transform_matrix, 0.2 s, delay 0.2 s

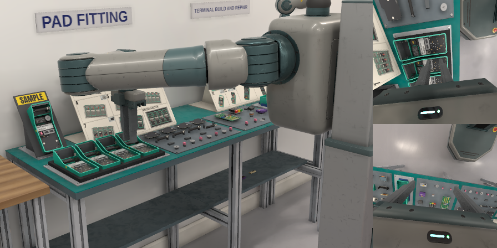R 438 -414 214, 0 0 -100, 0 100 0, 128. L 573 253 69, 0 0 -100, -100 1 0, 27. Base. Camera -617 1140 572, 69 -66 -30, -70 -72 -1
right matrix: -1.000 0.000 -0.002 0.438 0.000 1.000 0.001 -0.414 0.002 0.001 -1.000 0.214; gripper: 0.128
left matrix: -0.014 -1.000 0.002 0.573 -1.000 0.014 0.002 0.253 -0.002 -0.002 -1.000 0.069; gripper: 0.027
base: 0.000 0.000 0.000

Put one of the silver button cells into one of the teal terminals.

right matrix: -1.000 0.000 -0.001 0.438 0.000 1.000 0.001 -0.414 0.001 0.001 -1.000 0.214
left matrix: -0.015 -1.000 0.000 0.537 -1.000 0.015 -0.004 0.150 0.004 0.000 -1.000 0.054
base: 0.000 0.000 -0.001
